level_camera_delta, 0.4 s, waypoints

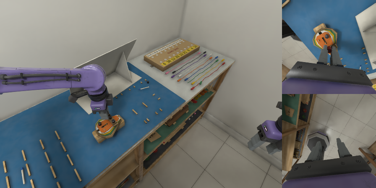R 419 476 201, 0 100 0, 97 0 -23, 50. L -153 490 348, 0 100 1, -6 -1 100, 15. Base. Camera 623, 0 72 69, 100 0 0

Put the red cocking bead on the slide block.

R500501501 L500508488499504500485 B500500500
